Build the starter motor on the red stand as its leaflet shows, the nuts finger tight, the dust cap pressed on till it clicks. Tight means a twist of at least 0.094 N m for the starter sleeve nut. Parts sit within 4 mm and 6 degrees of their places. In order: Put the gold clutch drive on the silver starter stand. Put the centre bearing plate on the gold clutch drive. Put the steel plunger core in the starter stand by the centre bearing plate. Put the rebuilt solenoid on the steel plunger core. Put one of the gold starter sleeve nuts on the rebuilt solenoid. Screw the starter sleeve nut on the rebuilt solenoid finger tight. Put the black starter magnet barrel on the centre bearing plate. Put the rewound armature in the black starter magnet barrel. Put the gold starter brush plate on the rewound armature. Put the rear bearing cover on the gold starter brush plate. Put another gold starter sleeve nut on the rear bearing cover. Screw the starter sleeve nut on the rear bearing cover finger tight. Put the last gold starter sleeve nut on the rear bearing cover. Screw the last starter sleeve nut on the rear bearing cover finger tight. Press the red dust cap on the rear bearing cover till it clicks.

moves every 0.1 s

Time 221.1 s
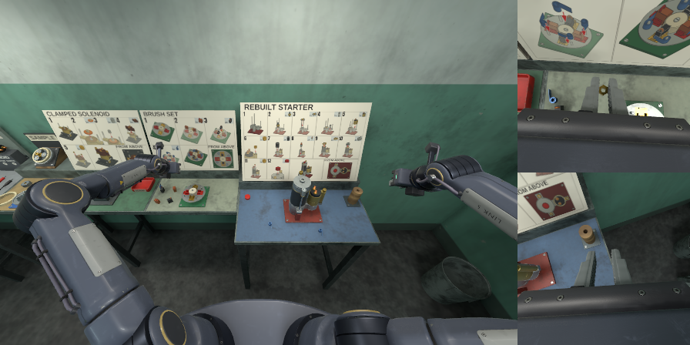C546 R623626356516582555596500473021e619564247 L409661412504577564600501494012e400580305 E500545

L552482480499507500500e519469494
L553483480499507499500e519472495
L553483480500508499500
L552484480500508500500
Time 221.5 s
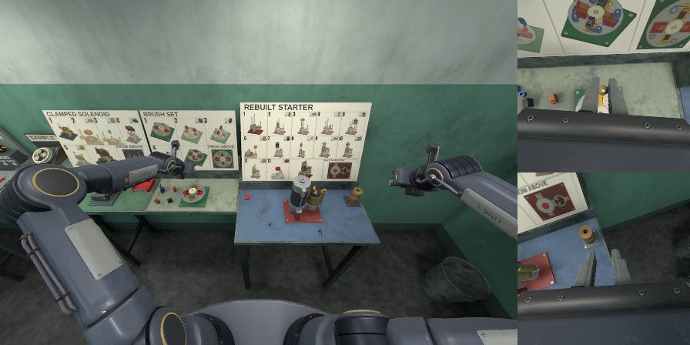C546 R623626356516582555596500473021e619564247 L430654404510577562599500484012e407568302 E500545

L554483479500507500500
L552484480500507500500
L553484480500507500500
L552484480499507500500
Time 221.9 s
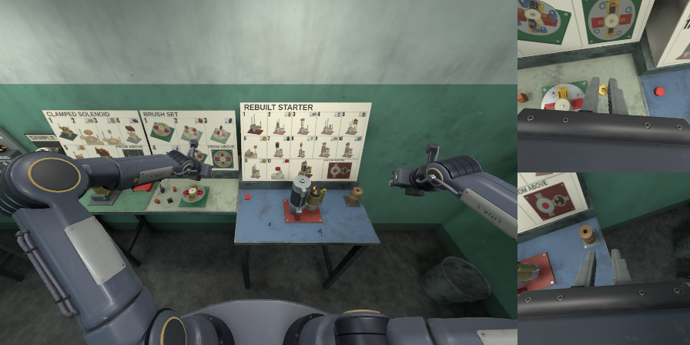C546 R623626356515582555596500473021e619564247 L452647396516577561596501474012e416559300 E500545

L552483480499507500500
L554483479500508500500
L554483479500508500500
L553483479500507499500
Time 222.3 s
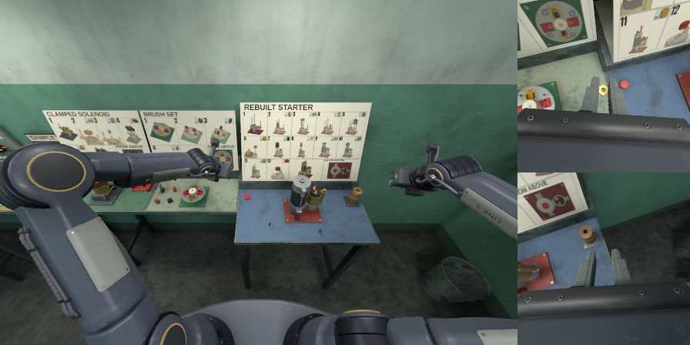C546 R623626356515582555596500473021e619564247 L474641388522578559593501464012e424553298 E500545

L552484479500507499500e521490497
L551485480500507500500
L552485480500507500500
L553485479500507500500
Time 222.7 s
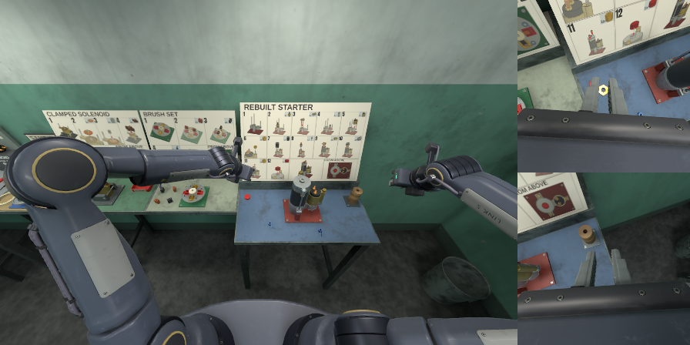C546 R623626357515582555596500473021e618564247 L493635381527578557590501456012e433549297 E500545

L554485478500508500500
L554485478500508500500
L553487479500507499500
L554487479500507499500
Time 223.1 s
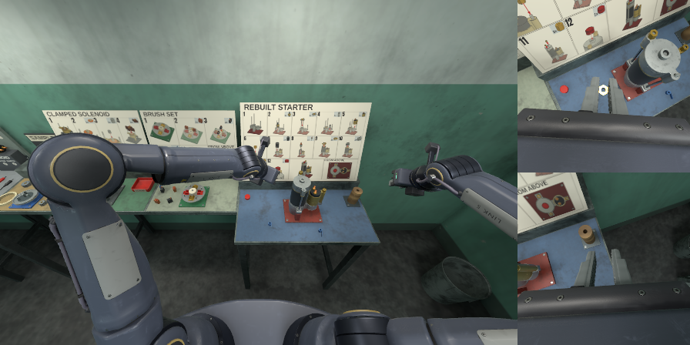C546 R623626357515582555596500473021e618564247 L518629371534578553584500446012e441548298 E500545

L553489479500507500500
L553492479500506500500
L549499480500504500500
L540505483
